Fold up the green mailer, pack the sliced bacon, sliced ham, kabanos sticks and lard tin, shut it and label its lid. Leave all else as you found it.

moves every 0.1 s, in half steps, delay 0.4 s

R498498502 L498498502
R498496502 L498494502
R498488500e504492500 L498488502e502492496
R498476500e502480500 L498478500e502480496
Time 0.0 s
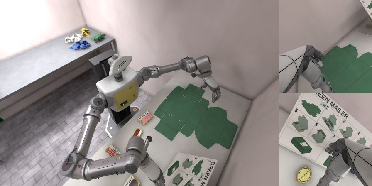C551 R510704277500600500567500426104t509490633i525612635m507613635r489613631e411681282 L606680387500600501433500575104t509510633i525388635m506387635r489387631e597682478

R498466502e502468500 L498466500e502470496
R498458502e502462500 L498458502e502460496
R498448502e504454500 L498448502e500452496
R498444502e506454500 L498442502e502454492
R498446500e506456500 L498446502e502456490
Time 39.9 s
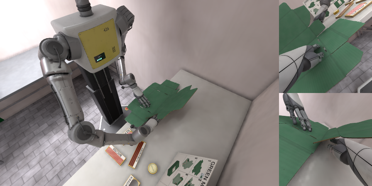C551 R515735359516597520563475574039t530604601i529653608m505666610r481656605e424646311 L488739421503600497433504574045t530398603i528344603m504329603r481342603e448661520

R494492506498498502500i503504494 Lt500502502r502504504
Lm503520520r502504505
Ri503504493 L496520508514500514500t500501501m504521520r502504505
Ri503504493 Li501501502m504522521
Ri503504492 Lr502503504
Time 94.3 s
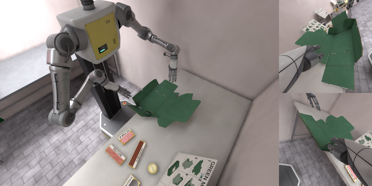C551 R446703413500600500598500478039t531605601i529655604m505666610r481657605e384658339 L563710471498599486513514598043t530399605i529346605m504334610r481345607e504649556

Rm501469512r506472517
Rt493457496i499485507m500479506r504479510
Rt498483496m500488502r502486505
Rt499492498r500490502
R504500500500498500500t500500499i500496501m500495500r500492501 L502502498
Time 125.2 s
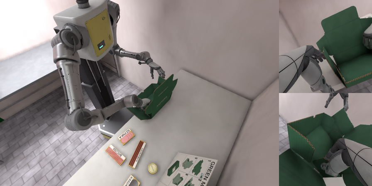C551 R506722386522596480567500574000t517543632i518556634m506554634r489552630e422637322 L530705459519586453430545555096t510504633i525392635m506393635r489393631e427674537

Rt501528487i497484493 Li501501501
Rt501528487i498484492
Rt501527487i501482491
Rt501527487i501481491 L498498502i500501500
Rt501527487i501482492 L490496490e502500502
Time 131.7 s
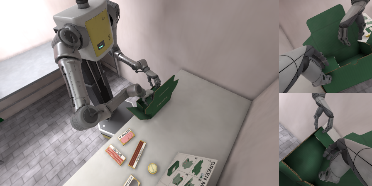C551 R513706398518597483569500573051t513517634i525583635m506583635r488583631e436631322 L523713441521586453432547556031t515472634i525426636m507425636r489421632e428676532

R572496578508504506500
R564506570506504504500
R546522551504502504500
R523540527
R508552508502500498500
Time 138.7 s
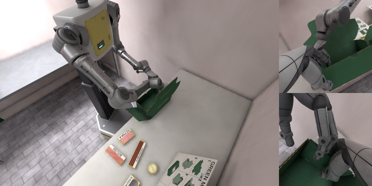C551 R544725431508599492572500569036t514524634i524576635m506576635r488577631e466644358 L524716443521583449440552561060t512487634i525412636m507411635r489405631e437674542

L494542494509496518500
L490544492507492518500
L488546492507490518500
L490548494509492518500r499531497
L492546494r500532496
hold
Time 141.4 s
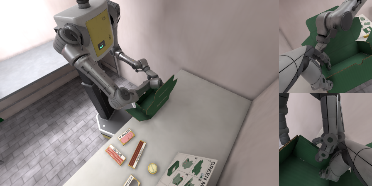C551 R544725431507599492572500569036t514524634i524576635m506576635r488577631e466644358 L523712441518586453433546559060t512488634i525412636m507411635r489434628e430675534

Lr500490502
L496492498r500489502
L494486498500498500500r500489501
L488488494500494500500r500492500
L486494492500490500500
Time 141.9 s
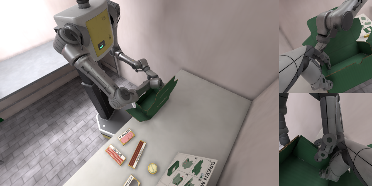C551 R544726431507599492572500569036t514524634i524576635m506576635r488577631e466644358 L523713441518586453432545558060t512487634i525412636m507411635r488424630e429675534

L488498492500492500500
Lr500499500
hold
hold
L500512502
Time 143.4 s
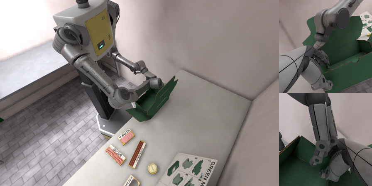C551 R544725431508599492572500569036t514524634i524576635m506576635r488577631e466644358 L521715440523585453430548553060t512487634i525412636m507411635r490406630e423675528

Lr497521503
Lr497525502
Lr497527502
Rt500498500i500503500m500503500r500503500 L500524496r496529501
Rt499495500i500506500m500506500r500506500 L498506496r496531501
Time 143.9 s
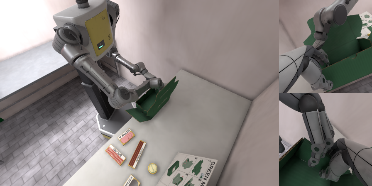C551 R544726431508599492572500569036t514524634i524576635m506576635r488577631e466644358 L521717440526584453432551553060t512487634i525412636m507411635r491395630e423675528

Rt499492500i500509500m500509500r500509500 L498486498r497533500
Rt499493500 L498470500504504514500r498531499
R498492502 L496460504506504512500t500502500i500497500m500497501r500525497
R496470502 L500454506512508510500t499504500i500495500m500495501
R496446502 L506450508522514507500r501493501e567504536
R498436498 L510462512528518507500m500498500r501483502e589504545
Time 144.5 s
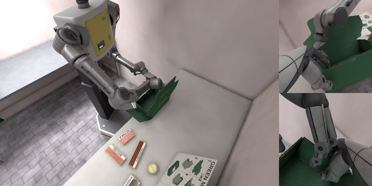C551 R544726431507599493572500569046t514520634i525582635m506582635r488583631e466644358 L521715439525585453432550553060t512487634i525412636m507411635r487405632e423675528

R496436500500500502500 L514472514530518507500r501483502e595502535
R490440496502500502500 L514476514532518507500r501486500
R480446491504498504500 L512476514532518507500
R465462479506496506500 L512478512532518507500
R451480473510494510500 L510480510530518507500r500498500
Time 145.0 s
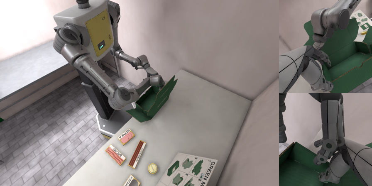C551 R544717431508599493572500569054t513516634i525586635m506586635r488586631e468640354 L522705442515592464434536566068t512491634i525407636m507407636r488420631e434676534

R453500475510496510500 L506486506520512505500
R465510481508496508500
R478512491 L500498502
hold
Ri501499500 Lm498497499
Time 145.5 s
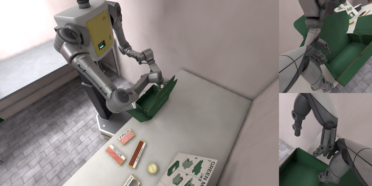C551 R538706428503600497571500571054t513516634i525586635m506586635r488586631e466632344 L526700446506599489445512582069t512491634i525407636m507407636r489406631e457675539

Lm497496499
R494504502 Lm497495499
R490510508498488496500i501499500 Lm496494500
R488516514498478496500
R488520514498482496500 Lm496492500
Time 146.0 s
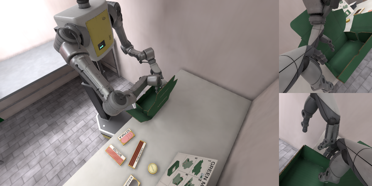C551 R533707425499600500570500571054t513516634i524587635m506586635r488586631e464631341 L525700447505600493447508585067t512492634i525407636m509410636r489406632e460674539

R488520510498490496500 Lm496489499
R486522504 Lm496487499
R482522499 Lm496485498
R482520497 Lm496483498
R482522499 Lm498484498
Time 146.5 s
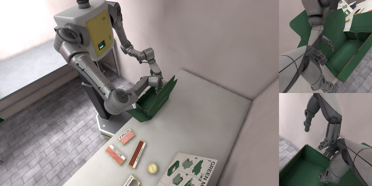C551 R533708426499600501564500577055t513516634i525586635m506586635r488586631e467629341 L525700447505600494447508585065t512492634i525407636m507414636r489406632e460674540

R482526497i502496500 Lm498485499
R482528497i502494501 Lm498484499
R484528500i503492501 Lm499484499
Ri503490501 Lm501485500
Ri503488500 Lm503487500
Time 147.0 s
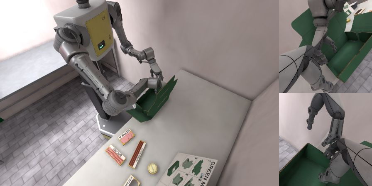C551 R532710425500600503564497577056t513516634i524590635m506586635r488586631e464630340 L525699448505600493446509584067t512492634i525407636m504410634r488406632e460674539

Ri503487500 Lm504489500
R490522504i503485500 Lm504490500
R494500510i503484499
R496476512488498506500i503483499e532470507 Lm503491501
R494452506490506502500i501493499 Lm503496501
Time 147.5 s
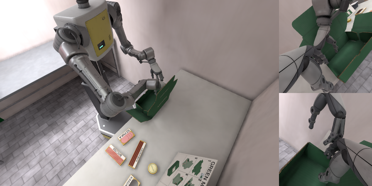C551 R531711424503600505564495577058t513515634i524593636m506586635r488586631e462632339 L526699448505600493446509584070t512492634i525407636m503404634r488406632e460674539

R480448493494518500500i501502500 Lm504498501
R465464481498528500500i502507501 Lm504502500
R457478469498534500500i501509501 Lm503505500
R453490463498536500500i499509500 Li500498500m500507500
R455492461498538500500i498507500 Li500499500m499507500
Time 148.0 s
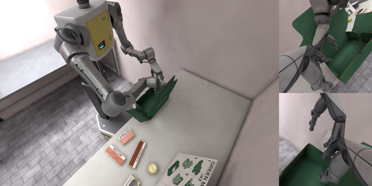C551 R531707425501600501565499576048t513515634i526572634m506586635r488586631e463629339 L527699447505600493445509583073t512492634i525407636m504397635r488406632e460674539

R453494461500538500500i498504500 Lm498505500
R453494461500536500500 Lm499503500
R453492463498536500500e440524490
R455492465498534502500e448518492
R471496479500522500500e468512497
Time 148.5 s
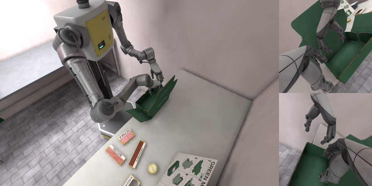C551 R520701417501600500584499554053t513516634i526584635m506586635r488586631e447638333 L526699447505600493446509584071t512492634i525406636m508403635r488406632e460674539

hold
R498500500498502500500
hold
hold
hold
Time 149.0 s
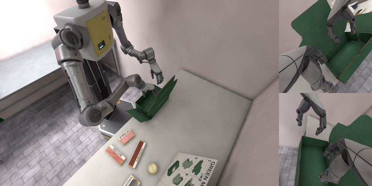C551 R510699408501600500596499527054t513516634i525586635m506586635r488586631e431643331 L526699447505600493446509584069t512492634i525406636m507406636r488406632e460674539

hold
hold
R496498504
hold
hold
R492498498502502500500 L498498496
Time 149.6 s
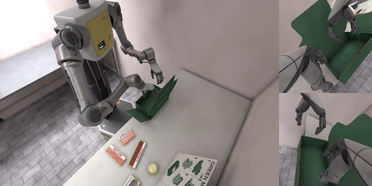C551 R510700408501600499596500526054t513516634i525586635m506586635r488586631e432644331 L526699447505600493446509584069t512492634i525406636m507406636r488406632e460674539

R467494475506514498500 L497502474502506500500
R439488452510528496500 L498506450504512502500
R424486440512534494500 L498506436506516502500
R420486438512536492500e377494478 L498506432506516502500
R420486438512536492500 L498506434504516502500
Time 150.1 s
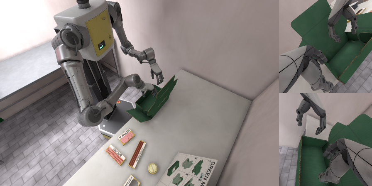C551 R508699408501600500597499525054t513516634i525586635m506586635r488586631e431644331 L526699446504600493446508584069t512492634i525406636m507406636r488406632e460675538

R422488438514536494500 L498508436504514502500
R422492434516534492500 L500514442504514502500
R420496428518532489500e362446490 L500522446504514502500
R422504420522526485500e358430496 L499538464
R429514416527518483500 L499554480500504500500
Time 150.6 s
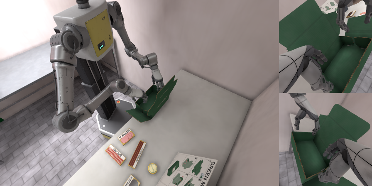C551 R490696392508599511600493494054t513516634i525586635m506586635r488586631e402643325 L526702429501600497459503591069t512492634i525406636m507406636r488406632e471675527

R433522414529512479500 L498562496
R437526416531508477500 L500564504
R438534418531508479500 L500564506
R442546422527508481500 L498562504
R463572451518506487500 L498554502
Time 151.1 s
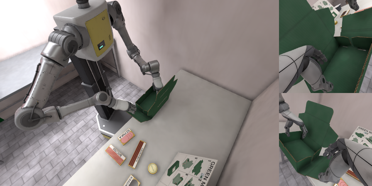C551 R471696372523593528594486470054t513516634i525586635m506586635r488586631e366629324 L526712419500600501466499594069t512492634i525406636m507406636r488406632e477674518

R490592490508504492500 L500544502
R529580533 L500538502
R548554559 L500532502
R537526547 L500520502
R513508520 L498518506t500496500i500501500m500499500
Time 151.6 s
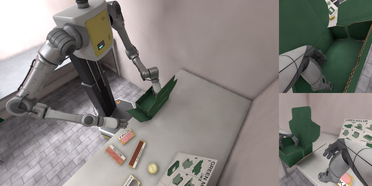C551 R460709356539580545590479461054t513516634i525586635m506586635r488586631e341635347 L525727419500600500466500594069t512492634i525406636m507406636r488406632e474675517

Lt500491500i500503500m500501500
Lt500489500i499505500
Lt500491500i500504500
Lt500493500i500502500
R502498502 Lt500495500m500500501
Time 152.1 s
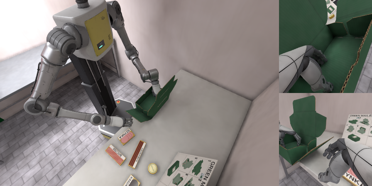C551 R467719365540580545589478460054t513516634i525586635m506586635r488586631e347648356 L526731418501600500466501594069t512492634i525407636m507408635r488406632e473675516

R504498502 Lt500496500i500501500
Lm500499500
Lt500497500
hold
Li500500501
R506490504494496502500
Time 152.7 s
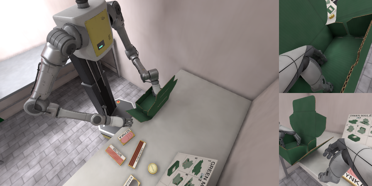C551 R467719364540580545589478460054t513516634i525586635m506586635r488586631e348648355 L526731418501600500466501594069t511493634i525407635m507408635r488406632e473675516

R514476510484486502500 Lt500498500
R522464515476480503500
R522462517472478503500
R523462519472476503500
R523464521474476503500 Li500499500
R525466521474476505500
R527468523476474505500e589438411
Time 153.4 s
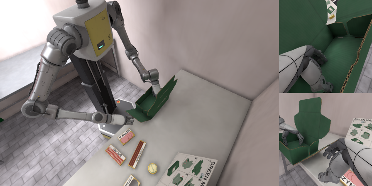C551 R469715366535585540592476470054t513516634i525586635m506586635r488586631e351644347 L526731418501600499466501594070t511493634i525407636m507407635r488406632e473675516

R529470523476474505500
R529472523476474507500
R529474525478472507500
R531476527478472509500
R531478529478472509500
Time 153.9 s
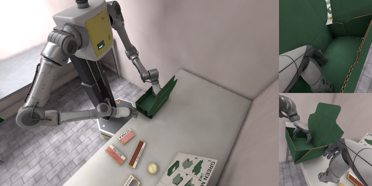C551 R475707370525594524597475496054t513516634i525586635m506586635r488586631e367631325 L526731418501600499466501594070t511493633i525407636m507407635r488406632e473675517

R533478529478472509500
R535484531480472509500
R537490533480472511500
R539496533482468511500i499501500
R541502535484466510500
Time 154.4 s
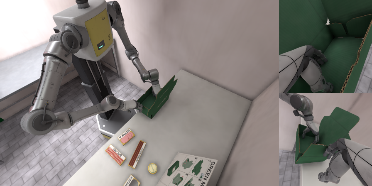C551 R482701376515598509596483524054t513516634i525586635m506586635r488586631e393619312 L526731418501600499466501594070t511493633i525408636m507407635r488406632e473675517

R539514533488466506500
R535528529494464502500
R529540521498464500500m501501500
R522552513498468498500i501503501e550508515
R514556506498476498500i502504501e536518517
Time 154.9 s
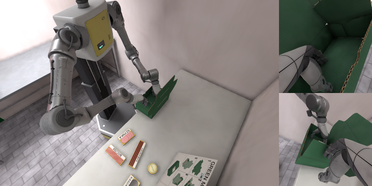C551 R492700383506600494586498551054t513516634i524585635m506585635r488586631e419612310 L526731418500600499466501594070t511493633i525408636m507407635r488406632e473675517

R506552502500488500500
R500546500
R498546500
R496548498i500499500
R498548496
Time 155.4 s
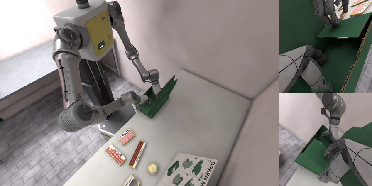C551 R499711387509599493568500574054t513516634i524586636m507586635r488586631e434614313 L526731418500600499466501594070t511493633i525407636m507407635r488406632e473676517

R496544496i499498499
R492544492
R492534494i499498499
R496518496i500498500m499499501
hold
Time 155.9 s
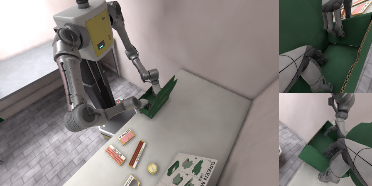C551 R499722387508599493566499575056t513516634i526588636m507587635r488586631e432623317 L526731418500600499466501594070t511493633i525407636m507407635r488406632e473676517

hold
Rt501503500i500499500m500499499
Rt501505500i500500501
hold
Rt501504500m501500500
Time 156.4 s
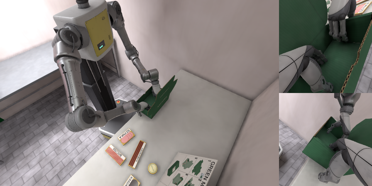C551 R497729386509599493567499575056t513516634i525587635m506588636r488587631e430628319 L526731418500600499466501594070t511493633i525407636m507407635r488406632e473676517

Rt500503500i500500499
Rt500503500
Rt500503500 L498516506
Rm499500500
Rt500502500
Rt500502500
Rr501500500
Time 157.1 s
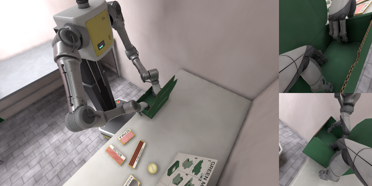C551 R497729386509599493567499575050t514523634i525589635m507589635r488587631e430628319 L526731418500600499466501594070t511493633i525407636m507407635r488406632e473676517

Rt500502500
Rt500502500
hold
Rt500502500r499500500
hold
Rt500502500
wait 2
Rt500501500
Rt500501500
Rt500501500
Rt500501500
Rt500501500
hold
Ri500497501
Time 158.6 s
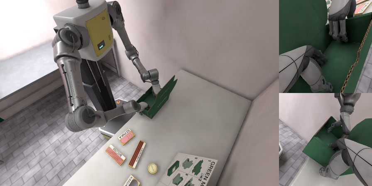C551 R497729386508599493567500575043t515530634i525590635m506590635r488588631e430628319 L526731418500600499466501594070t511493633i525407636m507407635r488406632e473676517

Rt500510497i499491500m500496499r500498500
Rt502522493i499484499m500492499r500496500
Rt503529488i498479497m500489498r500495500
Rt501521491i499482497r500495500
Rt501519491i499480496m500490498r500495500
Rt501519492
Rt501520491i498481496r500495499
R500498502t501520491m500493499r500496499
Rt501520491i499484496m500493499r500496500 L498514508
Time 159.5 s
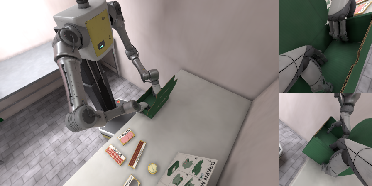C551 R498729386508599493567499575024t518544630i525584635m506584634r488584631e430628319 L526731418500600499466501594070t511493633i525407636m507407635r488406632e473676517

Rt501520491i499485496r500497500
Rt501521490m500495499r500496500 L498512506
Rt501521490i499486496m500495499r500496500
Rt501520490i499487497
Rt500520490m500496499r500497500 L500510506
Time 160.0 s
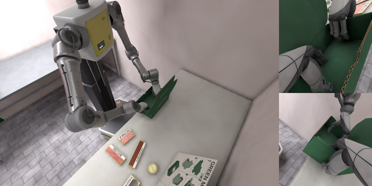C551 R497729385508599493567500574013t518547630i524576635m506577634r488578630e430628319 L526731418501600499466501594070t511493633i525407636m507407635r488406632e473676517

Rt500520490r500497499 L498494506
Rt500520490m500496499r500497499 L498462506
Rt500519491i499488497m500495499r500496499 L500432502m500499501
Rt500519491i499487496m500494499 L498418502
Rt499519491i498486496 L496418502
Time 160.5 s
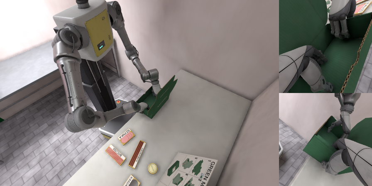C551 R497729385508599493567500574005t519550629i525570634m506573633r488573631e430627318 L526731419501600499466501594070t511493633i525407636m507407635r488406632e473676517

Rt499519490i498485496m500493498 L496420502
Rt499520490 L482430495498500498500
Rt499520490 L454446489494500492500
Rt499520489m499493497 L425468482492500488500e452512503
Rt499521489i499484495 L405490475490498484500e442514512
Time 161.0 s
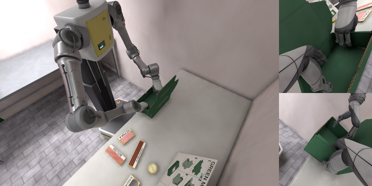C551 R498729386508599493567500575004t519552630i525572635m507573634r488573631e430627319 L526715419500600500466500594069t512491634i525407636m507406636r488406632e475675518

Rt499520489m500492497 L397502473489498482500e441512516
Rt499520489 L395508473487500482500e437510516
Rt499520489 L395508473486500484500e440506514
Rt498520489 L395510473486500484500e436506510
Rt498520489 L417508479490500486500e444504504
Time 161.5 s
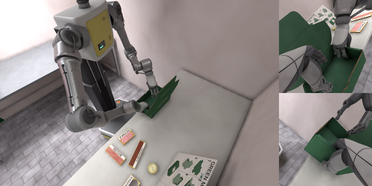C551 R498729386508599493567500575004t519552630i525572635m506572634r488573631e430627319 L513704415509599495466508594069t512491634i525407636m507406636r488406632e468677519

Rt498520489i498485495 L456504491494500494500
Rt498520489
Rt498520489 L502500502
Rt498520489
Rt498520489
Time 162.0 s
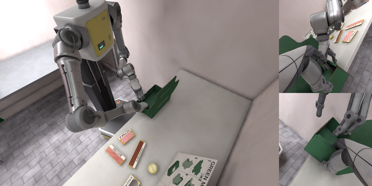C551 R498729386508599493567499575004t519552630i525572635m507572634r488573631e430627319 L488705408524596485467523592069t512491634i525407636m507406636r488406632e451679522

Rt498520489
R496500502t497520489
Rt497520489
Rt497520489
Rt497520489
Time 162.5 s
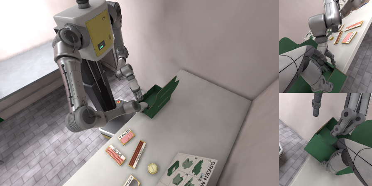C551 R498729386508599493567500575004t519552630i525572635m507572634r488572631e430627319 L486706407524596484467524591069t512491634i525407636m507406636r488406632e450679522

Rt497520489
R500498498t497520489 L502500498
R515498478t496520489r501496499 L515500478
R531500457t496520489 L529498457
R540500445500498500500t496520490 L538498445500498500500
R540498443t496520490 L540498443
R540500445t496520490 L538498445
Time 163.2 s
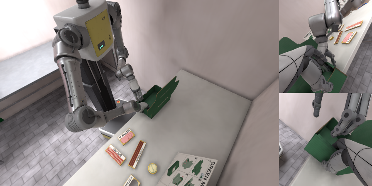C551 R498729385508599493567500575004t519552630i525572635m507572634r488572631e430627319 L487706406524596484467524591069t512491634i525407636m507406636r488406632e450679522

R540500445498500500500t496520489m499492497 L538498447500498498500
R538498447498498500500t496520489 L538498447
R540500445t496520489 L538496445498498500500
R540500445t495520490 L538496443
R538498447498500500500t495520490i499485496 L536498449e545484451
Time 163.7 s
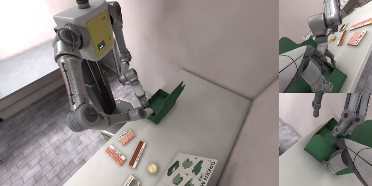C551 R508729371508599494566499575004t519552630i525572635m507572634r489572631e435622317 L497706392524596484466524591069t512491634i525407636m507406636r488406632e458679508

R523498467t495520490 L521498469e539488471
Rt495520489 Le520494491
Rt495520489m500491497
Rt495520489
Rt495520489
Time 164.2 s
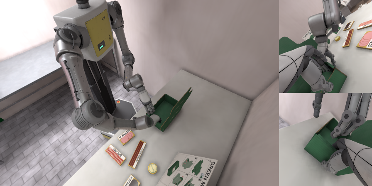C551 R518729356509599493565500576004t519552631i525572635m506572634r489572631e442617318 L506706377525596485465524591069t512491634i525407636m507406636r488406632e466676493

Rt495520489
Rt495520489 L502498502
Rt495520489
Rt494520489
Rt494520489
